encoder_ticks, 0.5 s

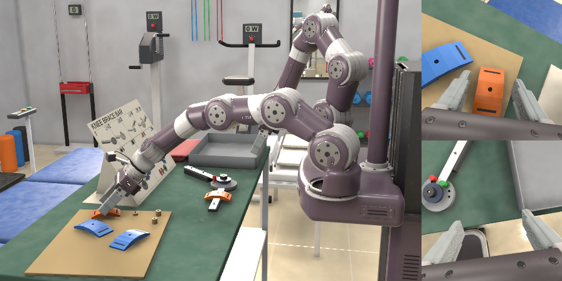R joints 45 -19 54 116 59 20 80, 320 -354 113, 43 -1 -90, 0 -100 0, 94. L joints -16 57 29 40 121 -30 86, 715 95 42, 64 26 -72, 38 -92 1, 68. Torso joints 671. Base. Camera 89 1379 614, 22 -94 -26, -98 -22 -2
2561,1834,2657,3366,2723,2278,2962,94,1861,2697,2378,2507,3425,1704,3021,68,671,0,0,2048

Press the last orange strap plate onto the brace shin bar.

2560,1835,2657,3366,2723,2278,2962,94,1860,2708,2378,2499,3420,1706,3027,35,671,0,0,2048
